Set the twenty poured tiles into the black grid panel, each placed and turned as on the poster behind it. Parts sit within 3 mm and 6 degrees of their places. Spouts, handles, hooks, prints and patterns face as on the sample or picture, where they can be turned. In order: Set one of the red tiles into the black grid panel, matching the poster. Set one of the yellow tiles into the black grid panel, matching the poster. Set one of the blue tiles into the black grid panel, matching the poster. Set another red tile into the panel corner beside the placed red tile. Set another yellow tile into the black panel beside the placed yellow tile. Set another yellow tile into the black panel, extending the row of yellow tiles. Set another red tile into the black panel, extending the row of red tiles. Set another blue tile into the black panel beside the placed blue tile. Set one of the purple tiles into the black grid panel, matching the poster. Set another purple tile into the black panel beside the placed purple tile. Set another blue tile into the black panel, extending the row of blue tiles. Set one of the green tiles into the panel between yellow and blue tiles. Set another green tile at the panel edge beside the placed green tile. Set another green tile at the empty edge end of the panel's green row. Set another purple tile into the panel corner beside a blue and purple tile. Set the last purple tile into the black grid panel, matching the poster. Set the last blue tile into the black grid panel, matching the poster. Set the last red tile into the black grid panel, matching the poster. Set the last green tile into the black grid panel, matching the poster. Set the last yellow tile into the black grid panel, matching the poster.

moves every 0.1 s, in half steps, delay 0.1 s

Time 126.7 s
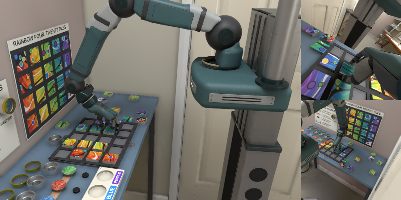C525 R462646483505598517595500470025t516519624i515575625m506545563e480521475

R501498498501500498500t500505499i501495499
R503498499t500501500i500500501
R503498499500500500500t500498500i500502500
Rt500498500i500503500
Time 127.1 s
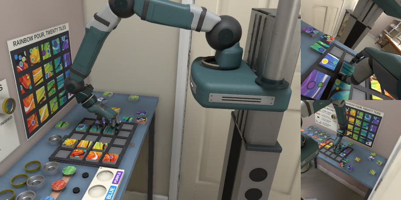C525 R462646483506598517595500470027t516518624i515575625m506545563e480521475

hold
Ri500501500
hold
hold
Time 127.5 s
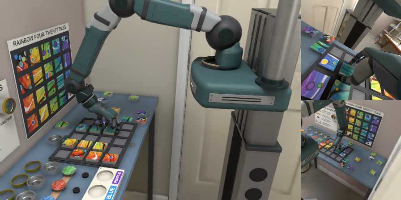C525 R463646482505598517595500470030t516516624i515577625m506545563e480521475

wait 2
R500496500
R500490500
R500480500
R501470503502502501500m500499503
R503458514506512506500i500501500m500500506
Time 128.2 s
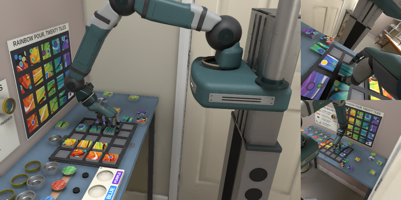C525 R462644482505598517595500470030t516516624i515577625m506545563e481519475

R506450530512524513500m500498507
R512454549522542521500m500500506
R515464565528558527500m500500505
R516472574530568530500
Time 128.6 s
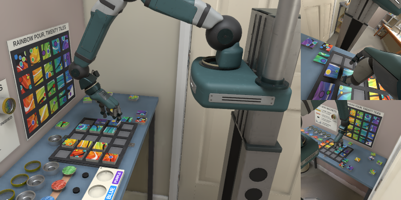C525 R464633491499596529584517449030t516516624i515578625m506543571e488503481

R515480576530572530500m500500503
R513486575528572529500
R512490572525574530500
R509494574523574532500
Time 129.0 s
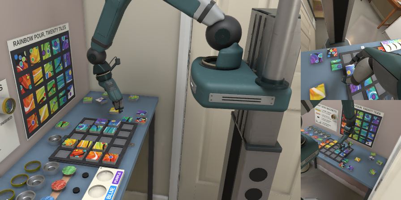C525 R467629507499588548547543423030t516516624i515578625m506543574e494496489

R509496574521574531500
R511498576518576532500
R510498578516576533500
R512502579514576533500
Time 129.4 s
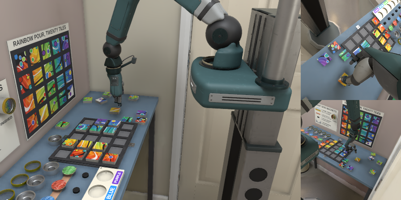C525 R470628526512579559481561423030t516516624i515578625m506543574e503490500

R511504581513574535500
R510506583512574538500
R512506585509574539500
R514510584507572541500
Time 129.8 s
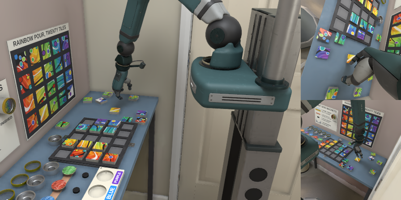C525 R473629541523579557434556449030t516516624i515578625m506543574e508490507

R516514585506570543500
R515520586507568545500
R515526586506564547500
R516534578505556544500
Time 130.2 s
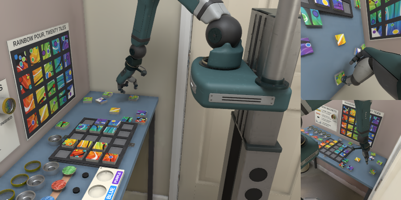C525 R476632559525584547405531497030t516516624i515578625m506543574e512494517

R515540565503546537500
R512544543503532527500
R506542524503518516500
R503526510502506507500
